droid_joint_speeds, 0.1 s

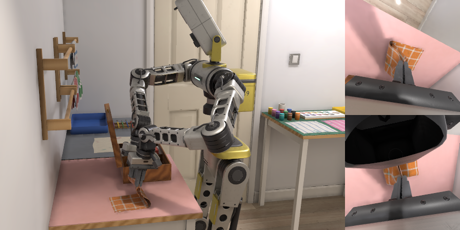R joints 87 -9 -119 79 76 -51 -5, 411 138 102, 22 20 -96, 95 19 26, 2. L joints 49 59 -73 115 61 -69 -24, 397 215 100, 17 -15 -97, 97 19 14, 2. Torso joints 487. Base. Camera 572 1535 716, -22 -94 -25, -98 22 2

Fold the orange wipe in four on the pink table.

[-0.20, -0.13, -0.05, -0.47, -0.14, 0.12, -0.11, 1.00, 0.03, -0.20, 0.01, -0.49, 0.03, 0.11, -0.30, 1.00, -0.002, 0.000, 0.000, 0.00]
